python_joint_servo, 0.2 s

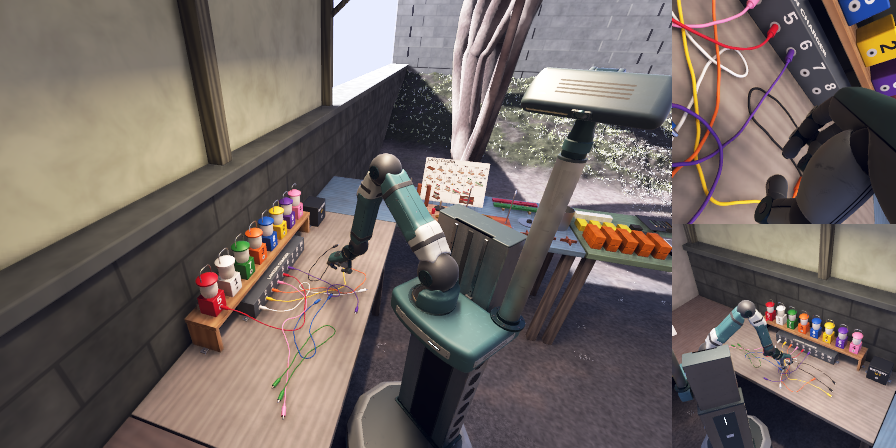R joints 88 41 128 -29 -31, 76 -478 856, -31 -13 -94, 45 -89 -2, 10, tips 17 29 106, 18 65 107, 7 43 75. Torso joints 688. Base. Camera 709 447 1752, -47 -72 -51, -84 54 2
arm.servo_j([1.528, 0.722, 2.228, -0.504, -0.542])
arm.gripper.move(0.010)
arm.move_thumb(0.017, 0.029, 0.106)
arm.move_index(0.018, 0.065, 0.107)
arm.move_middle(0.007, 0.043, 0.075)
torso.move(0.688)
base.move(0.000, 0.000, 0.000)

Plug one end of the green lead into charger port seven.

arm.servo_j([1.404, 0.677, 2.258, -0.502, -0.386])
arm.gripper.move(0.011)
arm.move_thumb(0.017, 0.028, 0.106)
arm.move_index(0.018, 0.065, 0.108)
